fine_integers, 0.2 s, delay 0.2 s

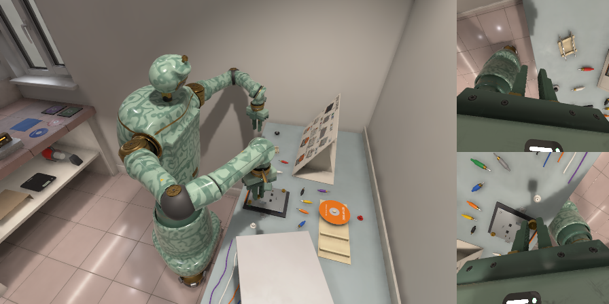R 506 -179 178, -1 -1 -100, -76 -65 2, 15. L 393 313 133, 1 1 -100, 91 -42 1, 21. Base. Camera 617 -753 857, -27 73 -63, 95 31 -5
50641,-17902,17828,28459,-13001,-144,1477,39333,31325,13340,26462,16918,197,2081,0,0,0

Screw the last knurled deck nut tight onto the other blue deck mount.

57220,-11365,16126,30912,-5587,-108,878,39323,31309,13344,26454,16912,186,2081,4,-5,-1
